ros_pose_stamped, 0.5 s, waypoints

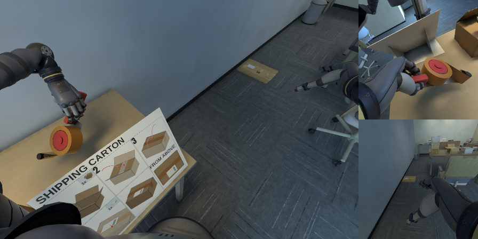R 598 -300 372, 56 40 -73, 71 -69 17, 96, tips 15 -13 123, 21 105 125, 4 106 126, -13 107 122, -28 105 102. L 412 496 209, -21 12 -97, 45 89 2, 16, tips 13 -29 124, 20 -61 125, 4 -60 125, -13 -59 122, -27 -58 109. Base. Head 12 53. Camera 123 17 693, 59 12 -80, 20 -98 0
right_pose: {position: {x: 0.5980, y: -0.3001, z: 0.3718}, orientation: {x: -0.844, y: -0.389, z: -0.363, w: 0.068}}
right_gripper: {position: 0.0960}
right_thumb: {thumb_x: 0.0147, thumb_y: -0.0126, thumb_z: 0.1228}
right_index: {index_x: 0.0209, index_y: 0.1045, index_z: 0.1246}
right_middle: {middle_x: 0.0036, middle_y: 0.1065, middle_z: 0.1255}
right_ring: {ring_x: -0.0128, ring_y: 0.1073, ring_z: 0.1219}
right_little: {little_x: -0.0285, little_y: 0.1047, little_z: 0.1020}
left_pose: {position: {x: 0.4123, y: 0.4964, z: 0.2087}, orientation: {x: -0.227, y: -0.966, z: -0.035, w: 0.116}}
left_gripper: {position: 0.0163}
left_thumb: {thumb_x: 0.0130, thumb_y: -0.0292, thumb_z: 0.1239}
left_index: {index_x: 0.0203, index_y: -0.0609, index_z: 0.1253}
left_middle: {middle_x: 0.0043, middle_y: -0.0602, middle_z: 0.1249}
left_ring: {ring_x: -0.0127, ring_y: -0.0591, ring_z: 0.1216}
left_little: {little_x: -0.0273, little_y: -0.0579, little_z: 0.1086}
base: {forward: 0.0000, left: 0.0000, turn_left: 0.000}
head: {pan: 0.203, tilt: 0.919}

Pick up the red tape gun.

right_pose: {position: {x: 0.5980, y: -0.3015, z: 0.3714}, orientation: {x: -0.844, y: -0.389, z: -0.363, w: 0.069}}
right_thumb: {thumb_x: 0.0147, thumb_y: -0.0126, thumb_z: 0.1231}
right_index: {index_x: 0.0210, index_y: 0.1055, index_z: 0.1240}
right_middle: {middle_x: 0.0036, middle_y: 0.1067, middle_z: 0.1255}
right_ring: {ring_x: -0.0127, ring_y: 0.1073, ring_z: 0.1220}
right_little: {little_x: -0.0284, little_y: 0.1049, little_z: 0.1022}
left_pose: {position: {x: 0.4806, y: 0.4128, z: 0.2751}, orientation: {x: -0.249, y: -0.963, z: -0.103, w: 0.018}}
left_gripper: {position: 0.0005}
left_thumb: {thumb_x: 0.0177, thumb_y: -0.0679, thumb_z: 0.1056}
left_index: {index_x: 0.0198, index_y: -0.0388, index_z: 0.1160}
left_middle: {middle_x: 0.0049, middle_y: -0.0503, middle_z: 0.1213}
left_ring: {ring_x: -0.0116, ring_y: -0.0553, ring_z: 0.1206}
left_little: {little_x: -0.0274, little_y: -0.0567, little_z: 0.1086}
base: {forward: 0.0000, left: 0.0000, turn_left: -0.001}
